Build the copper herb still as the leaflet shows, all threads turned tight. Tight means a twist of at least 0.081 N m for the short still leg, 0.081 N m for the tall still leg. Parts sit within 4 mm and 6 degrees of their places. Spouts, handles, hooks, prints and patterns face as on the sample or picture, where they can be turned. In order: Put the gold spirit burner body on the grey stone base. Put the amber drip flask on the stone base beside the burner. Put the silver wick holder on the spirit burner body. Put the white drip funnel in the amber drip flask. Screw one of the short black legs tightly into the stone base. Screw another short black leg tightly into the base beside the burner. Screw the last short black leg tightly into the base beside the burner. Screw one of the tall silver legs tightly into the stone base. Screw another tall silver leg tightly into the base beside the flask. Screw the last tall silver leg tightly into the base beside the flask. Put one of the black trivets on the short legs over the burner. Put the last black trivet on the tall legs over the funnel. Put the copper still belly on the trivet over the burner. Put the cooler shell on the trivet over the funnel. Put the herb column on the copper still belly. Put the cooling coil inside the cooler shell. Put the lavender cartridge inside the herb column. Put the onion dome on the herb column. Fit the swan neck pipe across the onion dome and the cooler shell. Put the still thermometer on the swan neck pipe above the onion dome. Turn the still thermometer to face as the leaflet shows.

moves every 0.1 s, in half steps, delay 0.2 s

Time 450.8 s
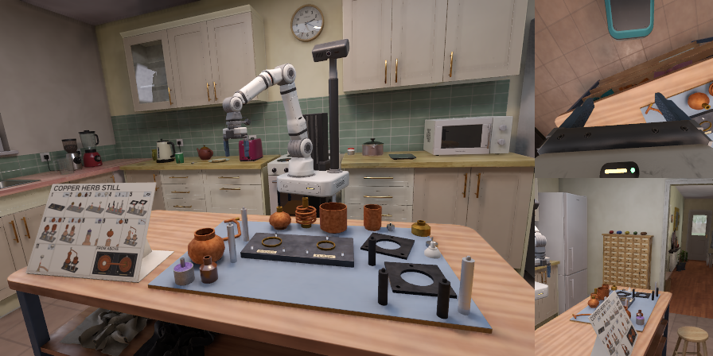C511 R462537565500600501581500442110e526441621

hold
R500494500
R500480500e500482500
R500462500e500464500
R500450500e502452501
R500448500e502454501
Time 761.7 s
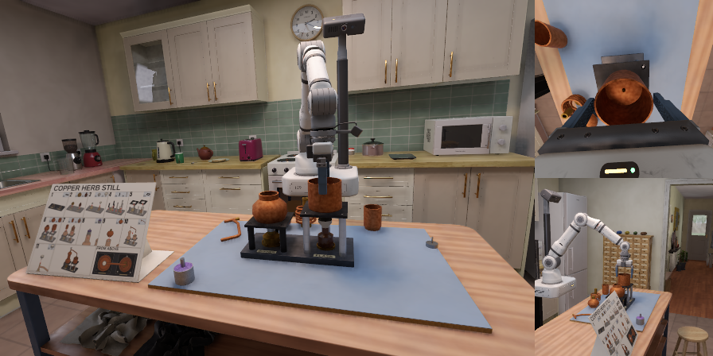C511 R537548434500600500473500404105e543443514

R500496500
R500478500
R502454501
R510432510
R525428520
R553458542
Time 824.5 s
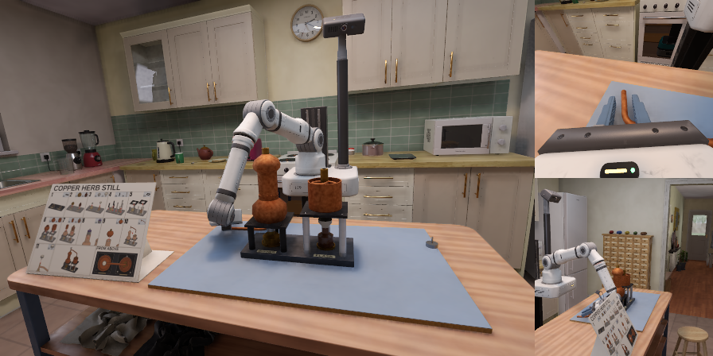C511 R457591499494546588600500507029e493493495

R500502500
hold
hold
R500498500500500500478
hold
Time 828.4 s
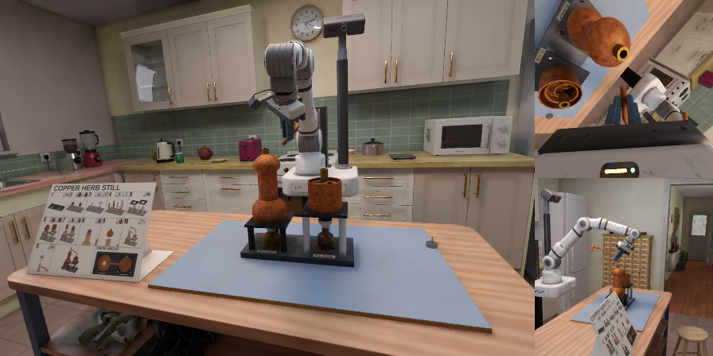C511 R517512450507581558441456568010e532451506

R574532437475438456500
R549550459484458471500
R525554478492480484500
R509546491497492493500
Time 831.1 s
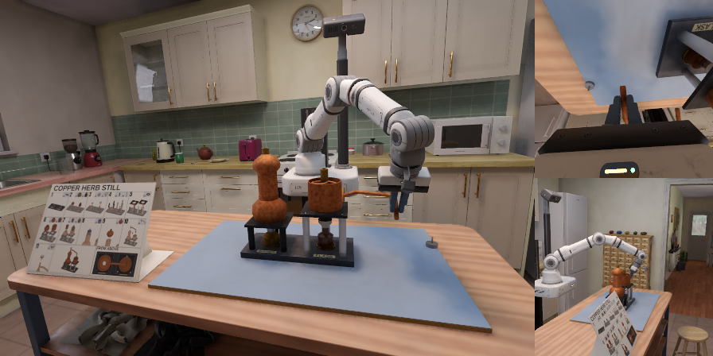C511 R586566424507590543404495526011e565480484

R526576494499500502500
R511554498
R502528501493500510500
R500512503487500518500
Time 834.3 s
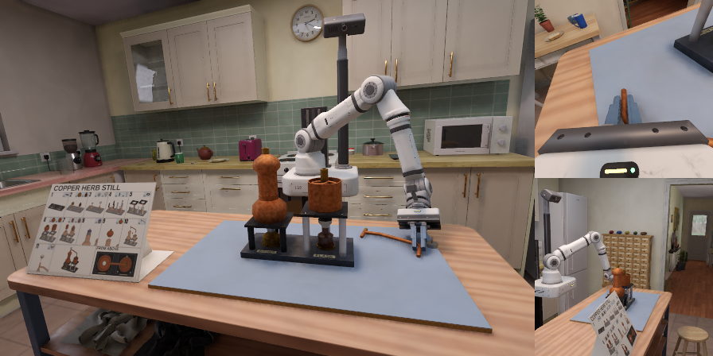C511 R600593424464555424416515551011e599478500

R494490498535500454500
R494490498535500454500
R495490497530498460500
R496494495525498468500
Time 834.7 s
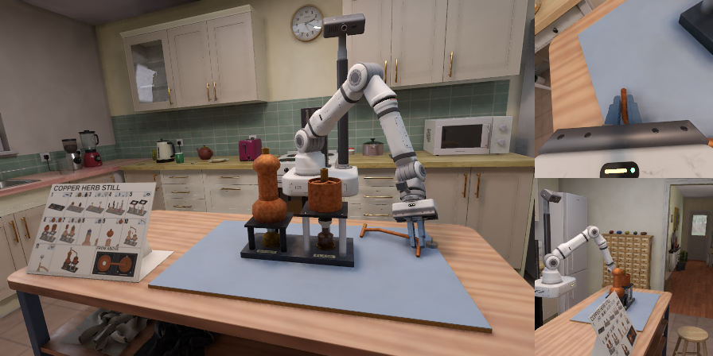C511 R599591424483578440422527557011e588467501

R496496499520500475500
R497498500514500480500
R498496499510500485500
R498498499508500489500
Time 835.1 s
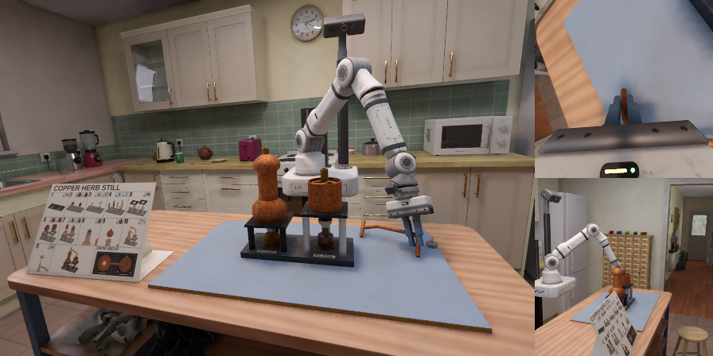C511 R598590423502589455429533562011e578462499

R498498499507500490500
R497500500509500491500
R497500500509500491500
R497500500510500490500
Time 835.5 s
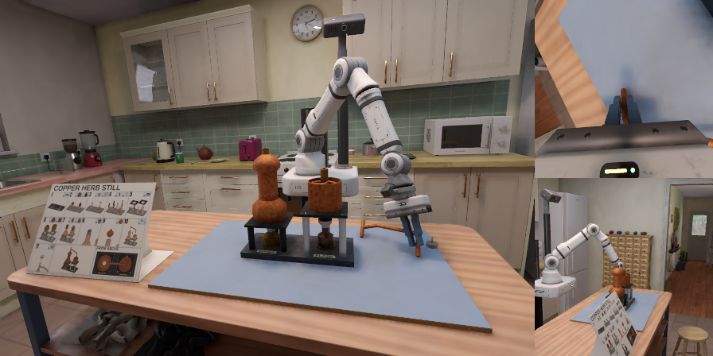C511 R598590423509591459431535564011e574462498

R496498499512500484500
R497496498516500477500
R498490496516498477500
R500472497510498485500
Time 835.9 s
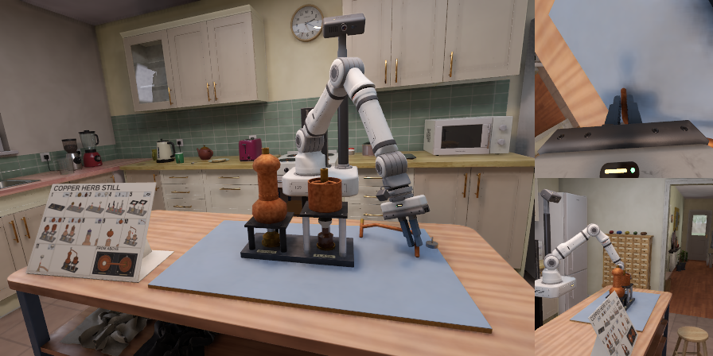C511 R597590423518592466435537567011e571462497

R497448500505498493500
R489420505504498501500
R477404505508494503500
R460396508512490504500
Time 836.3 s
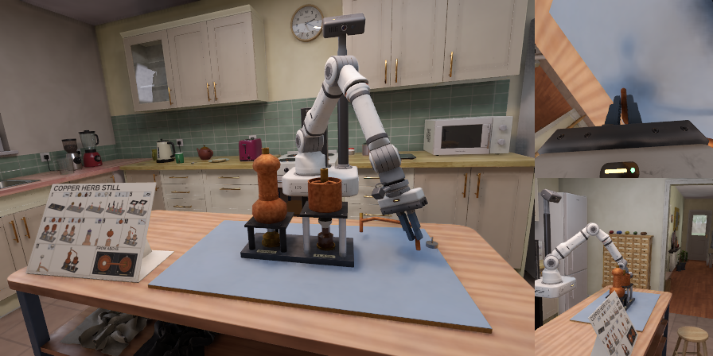C511 R596583422527592473438538568011e566460497

R443396511518486503500
R426400514524482505500
R415406516528478505500
R408410516531476505500
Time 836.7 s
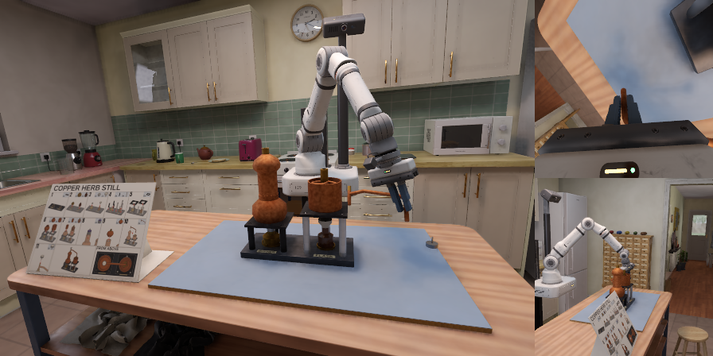C511 R587562424526595484432530567011e560450506

R405410516530476502500
R404410518530476502500
R403410520532476500500
R404408518532476500500
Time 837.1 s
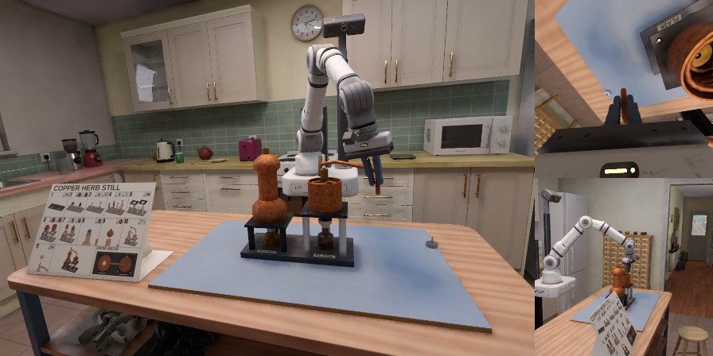C511 R568543427524597507421515559011e551448508

R402408517531476497500
R405412516532476496500
R414428515530478496500
R436470511522484496500
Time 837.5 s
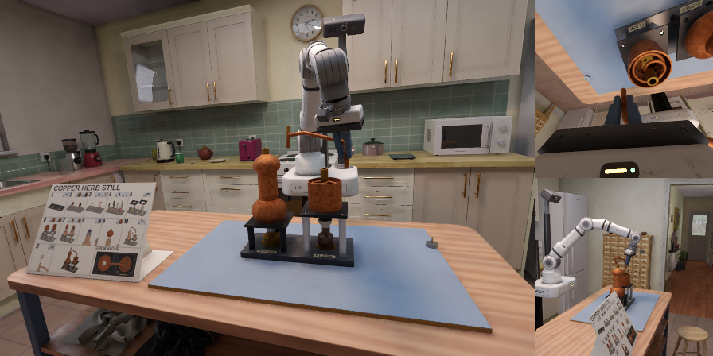C511 R549524431522592532412505547011e543451504

R460510508514490498500
R482536505
R494538501503498500500
R500526500
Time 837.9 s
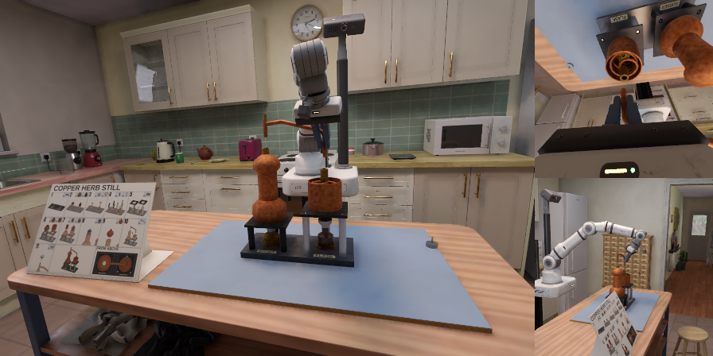C511 R537519433520586546408501539011e537458498

R500512500
hold
hold
hold
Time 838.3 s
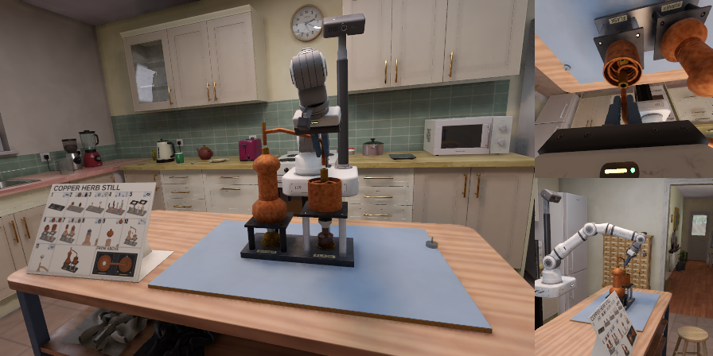C511 R537524433520586547408501538011e537460497

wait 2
R500500500504502501500
R500500500510504500500
R500502500513504499500
R500504500
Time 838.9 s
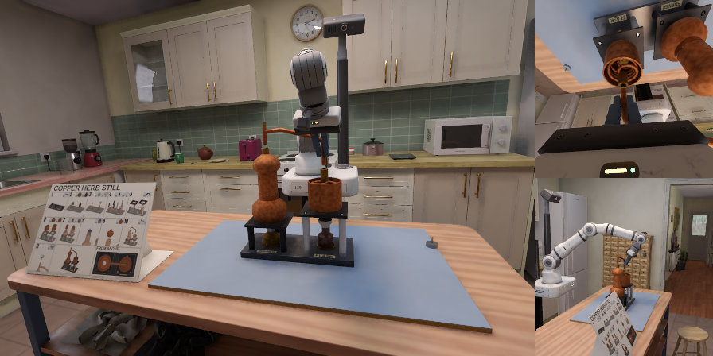C511 R537524433521585548408500539011e537460496

R500504500504502501500
R500504503
hold
hold
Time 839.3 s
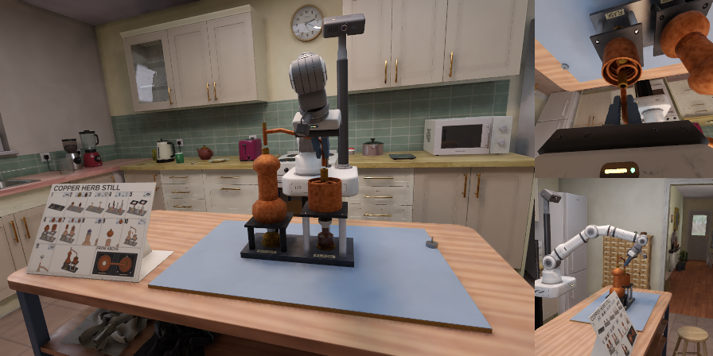C511 R537525433522583552409498541011e536464493

hold
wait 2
R500502500501498498500
R500504500
R498508499
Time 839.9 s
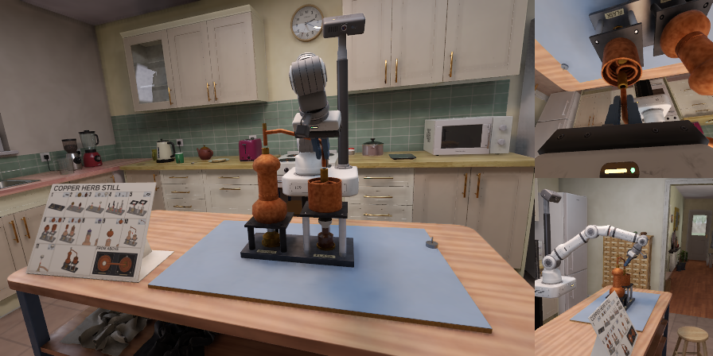C511 R537525433522583552409498541011e536464493

R500506500
R500506500
R500506500
hold
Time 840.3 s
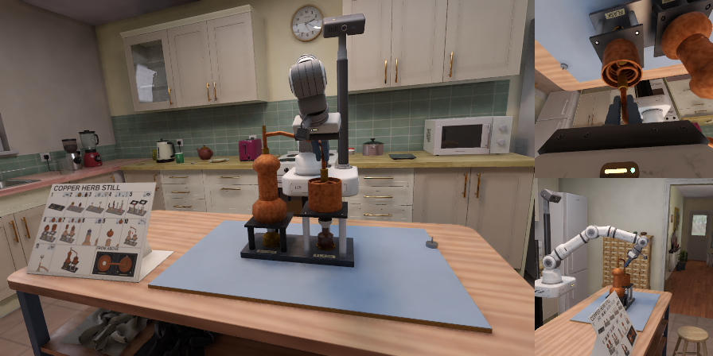C511 R536526433522582553408499540011e536465493

hold
hold
R502504501
R502508501
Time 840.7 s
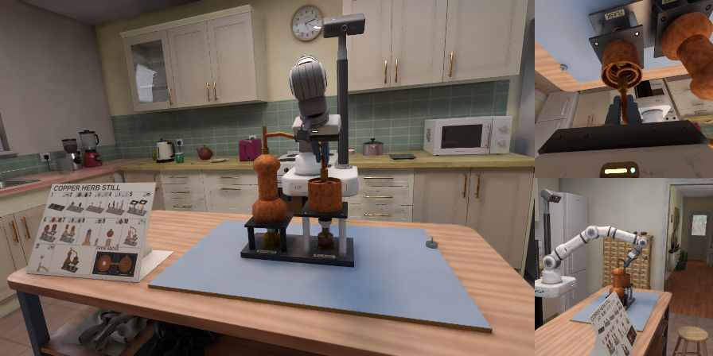C511 R536527433522582553408498540011e536465493

R500510500
R500510500
R500512500
R500516500498500499500
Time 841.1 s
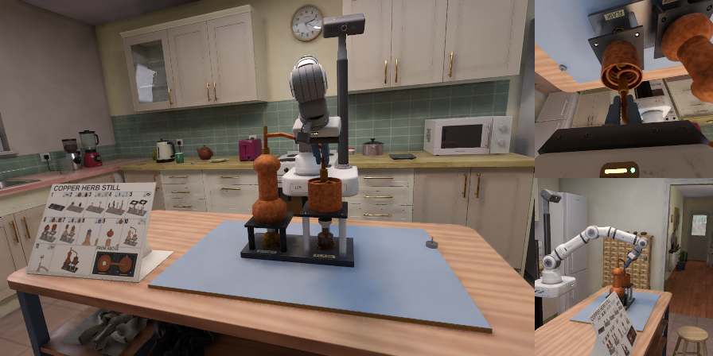C511 R536529433522582553408498540011e536465492

R500516500
R502514501
R502512501
hold
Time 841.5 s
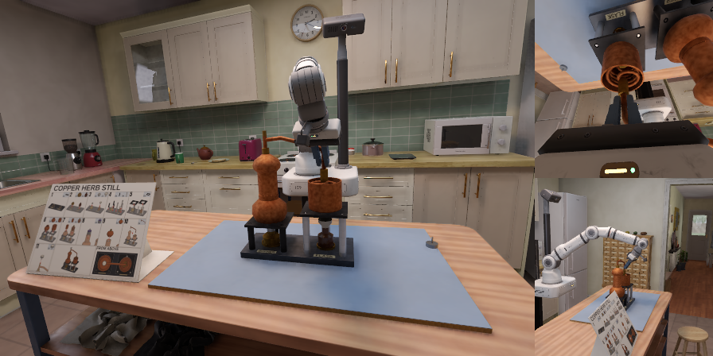C511 R537530433523582553408500540011e536466492

R500504500
hold
R500502500
hold
hold
R500502500500500500512
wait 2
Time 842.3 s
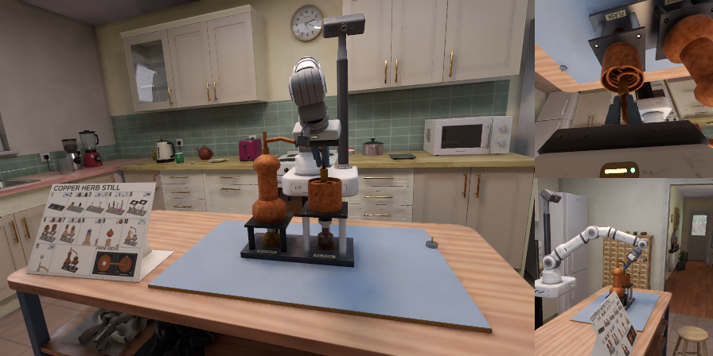C511 R537531433522582553408499540011e536465492

hold
hold
hold
R498496496
R496486492
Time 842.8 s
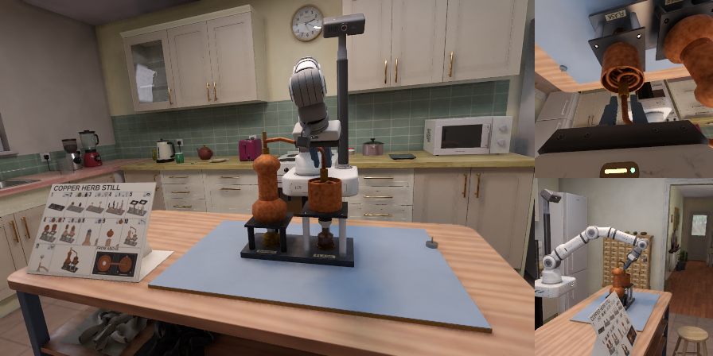C511 R537531433523582553408499540023e536466492

R495480489
R495480489
R496486492
R498492496
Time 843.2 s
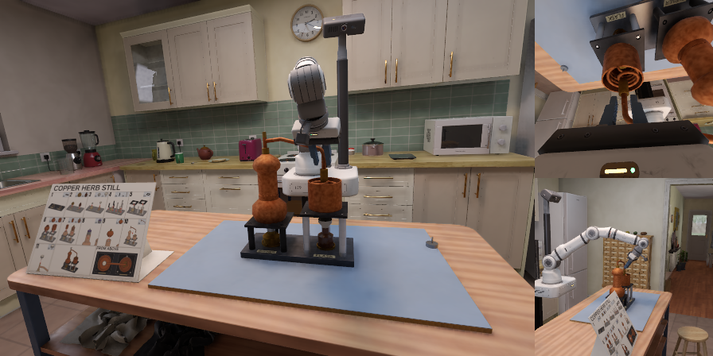C511 R536529431522582552408499540023e536467492

hold
hold
hold
R514508488499504509525
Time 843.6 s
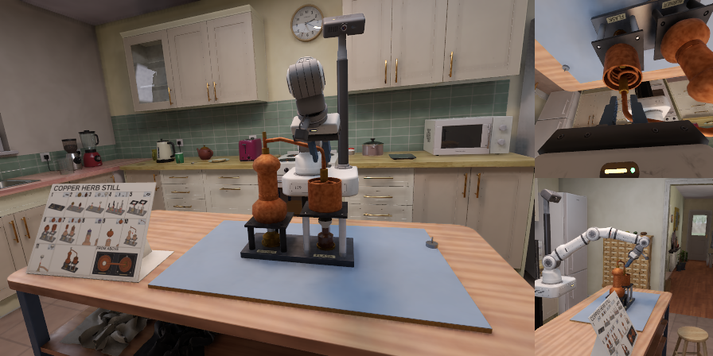C511 R535527430523582552408499540023e535468491

R530516472496508519500
R554526455493510531500
R571534445488514541500
R582538443485518546500
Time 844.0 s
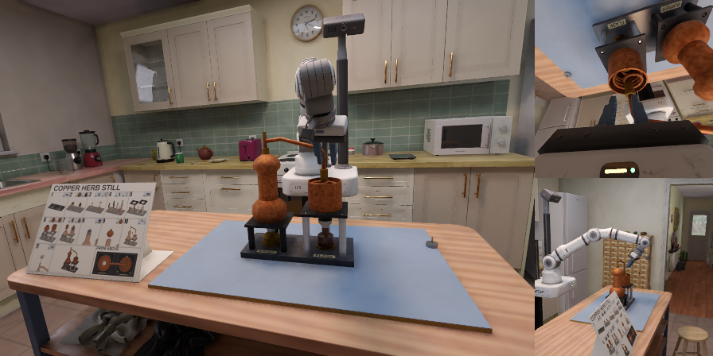C511 R539529427517585550410492544030e538469489

R584540447483520549500
R583540456480520549500
R584540464478520548500
R583538473477520547500
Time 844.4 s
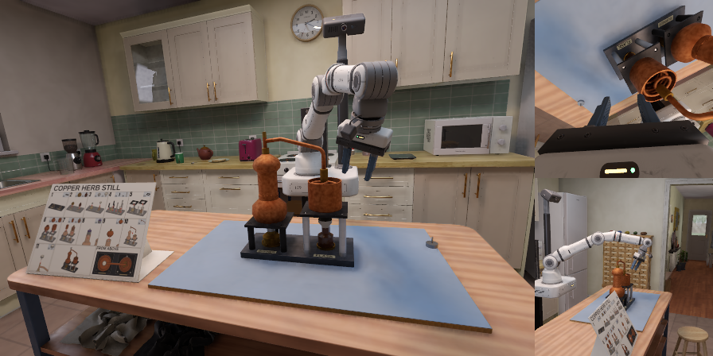C511 R556537415493591540423469556048e551477485

R583538480475520546500
R581536489473520545500
R582536499472518544500
R579536509469518544500
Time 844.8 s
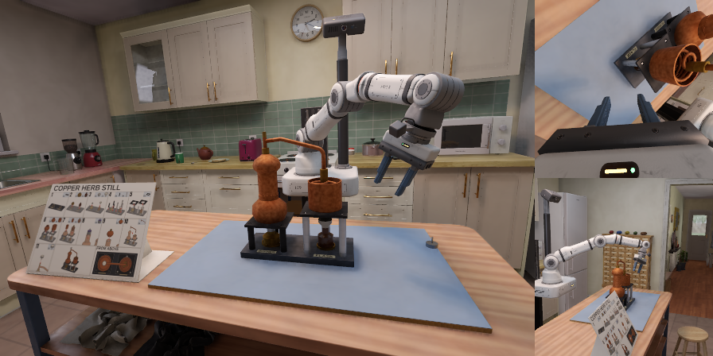C511 R573545410467590527445458572048e567483483

R579536519467518543500
R579534527466518542500
R579532534467516540500
R578532545465516539500
